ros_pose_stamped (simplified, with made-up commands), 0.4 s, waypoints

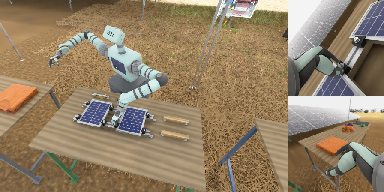R 517 -471 191, 49 50 -71, 71 -70 -1, 35, tips 13 7 105, 13 71 105, 5 36 62. L 486 390 78, 6 1 -100, -98 -20 -6, 12, tips 13 -22 104, 13 -57 105, 6 -37 62. Base. Camera 821 941 966, -54 -47 -70, -67 74 3
right_pose: {position: {x: 0.5170, y: -0.4711, z: 0.1907}, orientation: {x: -0.854, y: -0.358, z: -0.348, w: 0.149}}
right_gripper: {position: 0.0346}
right_thumb: {thumb_x: 0.0131, thumb_y: 0.0066, thumb_z: 0.1046}
right_index: {index_x: 0.0132, index_y: 0.0712, index_z: 0.1055}
right_middle: {middle_x: 0.0054, middle_y: 0.0364, middle_z: 0.0619}
left_pose: {position: {x: 0.4856, y: 0.3901, z: 0.0775}, orientation: {x: -0.776, y: 0.630, z: -0.021, w: 0.021}}
left_gripper: {position: 0.0122}
left_thumb: {thumb_x: 0.0131, thumb_y: -0.0221, thumb_z: 0.1041}
left_index: {index_x: 0.0131, index_y: -0.0571, index_z: 0.1055}
left_middle: {middle_x: 0.0056, middle_y: -0.0366, middle_z: 0.0618}
base: {forward: 0.0000, left: 0.0000, turn_left: 0.000}

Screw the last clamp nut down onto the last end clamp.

right_pose: {position: {x: 0.5170, y: -0.4709, z: 0.1908}, orientation: {x: -0.854, y: -0.358, z: -0.348, w: 0.148}}
right_gripper: {position: 0.0348}
right_index: {index_x: 0.0132, index_y: 0.0716, index_z: 0.1055}
right_middle: {middle_x: 0.0054, middle_y: 0.0367, middle_z: 0.0620}
left_pose: {position: {x: 0.4855, y: 0.3895, z: 0.0934}, orientation: {x: -0.776, y: 0.630, z: -0.021, w: 0.021}}
left_gripper: {position: 0.0147}
left_thumb: {thumb_x: 0.0131, thumb_y: -0.0201, thumb_z: 0.1041}
left_index: {index_x: 0.0131, index_y: -0.0581, index_z: 0.1055}
left_middle: {middle_x: 0.0056, middle_y: -0.0367, middle_z: 0.0616}
base: {forward: 0.0000, left: -0.0001, turn_left: 0.000}
